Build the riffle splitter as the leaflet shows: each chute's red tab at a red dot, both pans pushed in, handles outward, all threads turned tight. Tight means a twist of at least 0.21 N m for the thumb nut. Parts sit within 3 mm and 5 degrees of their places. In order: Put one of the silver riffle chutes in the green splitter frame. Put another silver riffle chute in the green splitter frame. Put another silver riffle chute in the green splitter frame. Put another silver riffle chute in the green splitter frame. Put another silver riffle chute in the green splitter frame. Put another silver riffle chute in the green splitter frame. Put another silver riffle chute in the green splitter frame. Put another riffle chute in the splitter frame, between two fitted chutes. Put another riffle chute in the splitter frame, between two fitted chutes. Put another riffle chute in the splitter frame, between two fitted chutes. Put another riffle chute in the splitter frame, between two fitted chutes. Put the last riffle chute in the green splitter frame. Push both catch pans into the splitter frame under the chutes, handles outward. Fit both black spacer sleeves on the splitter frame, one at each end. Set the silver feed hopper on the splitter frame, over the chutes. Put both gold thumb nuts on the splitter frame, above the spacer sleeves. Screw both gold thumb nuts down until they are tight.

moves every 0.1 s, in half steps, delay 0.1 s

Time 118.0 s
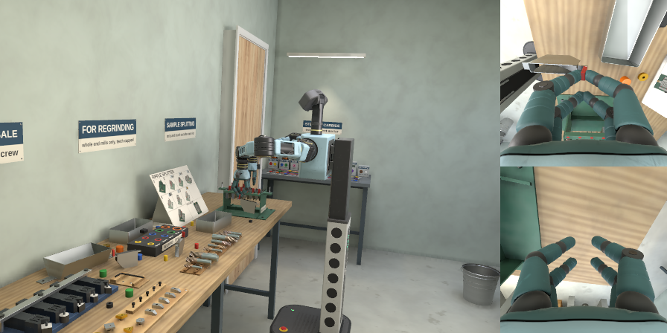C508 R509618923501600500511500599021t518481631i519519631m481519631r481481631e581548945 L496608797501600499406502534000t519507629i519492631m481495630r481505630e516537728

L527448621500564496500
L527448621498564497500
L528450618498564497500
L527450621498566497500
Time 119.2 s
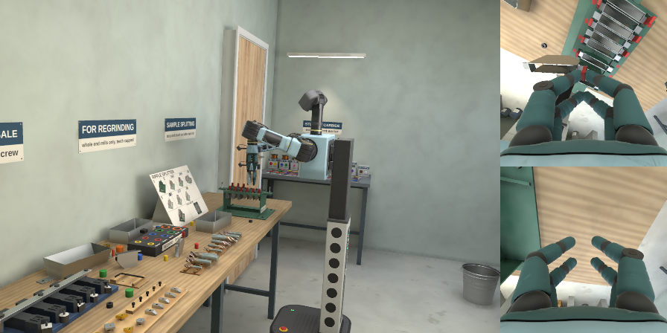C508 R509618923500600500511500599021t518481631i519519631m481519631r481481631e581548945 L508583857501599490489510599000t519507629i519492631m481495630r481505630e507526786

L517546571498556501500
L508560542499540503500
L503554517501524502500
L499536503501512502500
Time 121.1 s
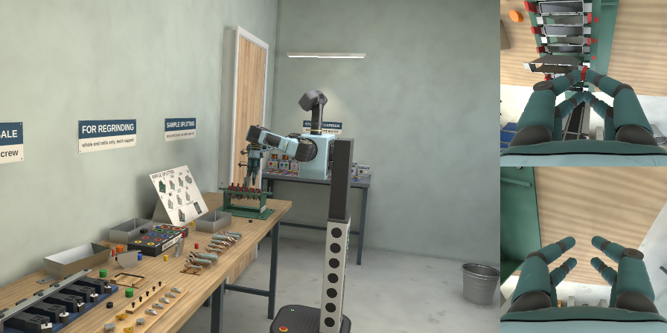C508 R508618923500600500511500599021t518481631i519519631m481519631r481481631e580548944 L510593872496599489529512595000t519508629i519492631m481495630r481505630e512532802

L505506501494500501500
L503508498
L502514496
L502520496
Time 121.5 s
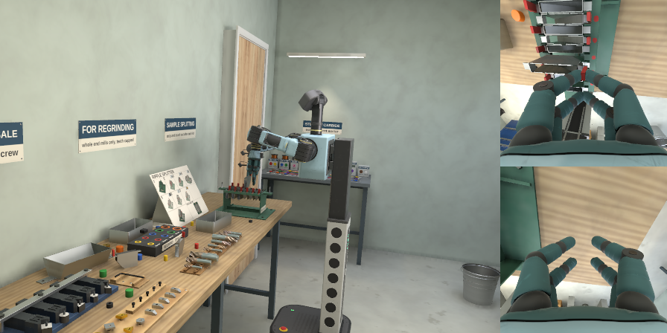C508 R509618923500600500511500599021t518481631i519519631m481519631r481481631e580548944 L511594873496599485528515595000t519508629i519492631m481495630r481505630e513533804

L502530496t500479489i500536472
L501538495
L500544493
L499548491
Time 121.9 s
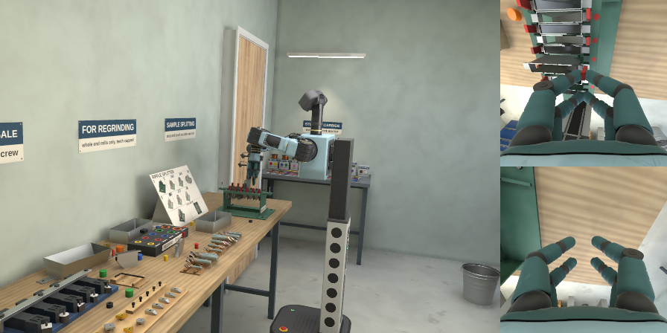C508 R508618923500600500511500599021t518481631i519519631m481519631r481481631e580548944 L511599872496599485528515595000t519508630i519492631m481495630r481505630e512536804

L500552493
L500552496
L502544496
L501532497
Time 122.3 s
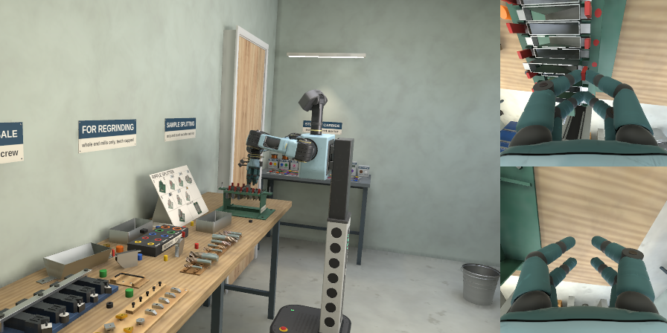C508 R508618923500600500511500599021t518481631i519519631m481519631r481481631e580548944 L511608872496599485528515595000t519508630i519492631m481495630r481505630e512540804

L502518496
hold
hold
hold
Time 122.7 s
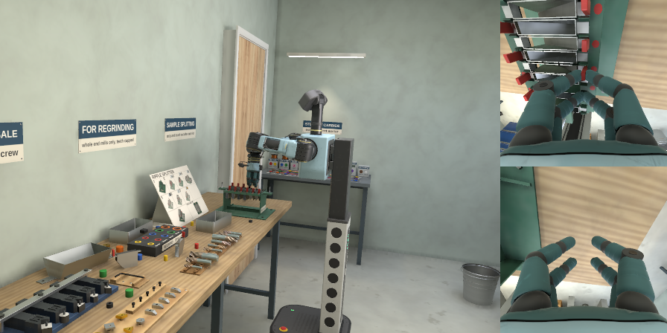C508 R508618923500600500511500599021t518481631i519519631m481519631r481481631e580548944 L511612872496599485528515595000t519508630i519492631m481495630r481505630e512541805

L501496497t500484492i500529481m500526483r500474483
L501490497t500494498i500511495m500510495r500490495
L501472497t500501500i500499500m500499500r500501500
R502496496 L499450494500498500500t500503500i500497500m500497500r500503500
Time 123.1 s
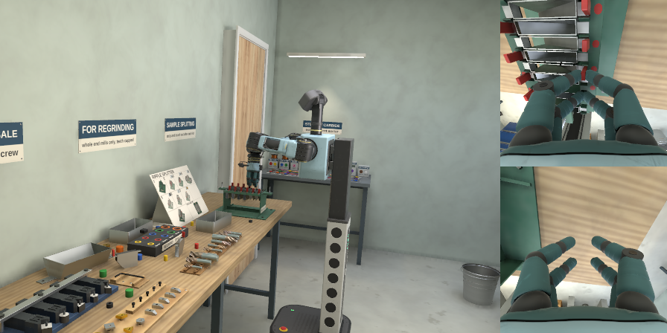C508 R508618923500600500511500599021t518481631i519519631m481519631r481481631e580548944 L511611872496599485528515595001t519508630i519491631m481494630r481505630e512541804

R501478495 L488422484500488500500t500505500i500496500m500495500r500505500
R499458487 L476406470502476499500t500511500i500491499m500490500r500511500
R496436461 L459422450502456499500t500508501i500492500m500490501
R493428432 L443454434503442501500r500508501
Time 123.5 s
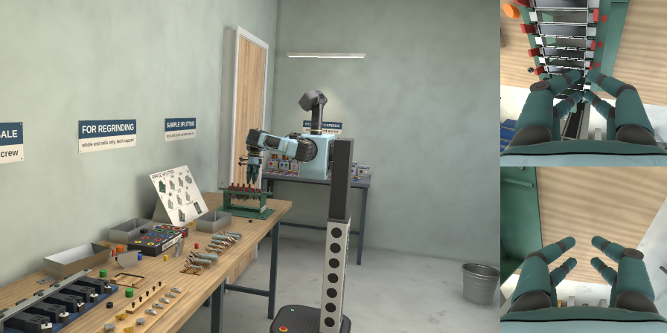C508 R508614922500600500511500599021t518481631i519519631m481519631r481481631e580546944 L508598869497599486520514597016t519516630i519485631m481487631r481513631e510534799

R486440401 L432488424503432501500i500498500m500496500r500504500
R482462383e443482471 L427510420504428500500e474500427
R482482371e434486462 L429522419504426500500e478500427
R483490368e430490455 L429524419503426501500m500499500r500501500e482504430
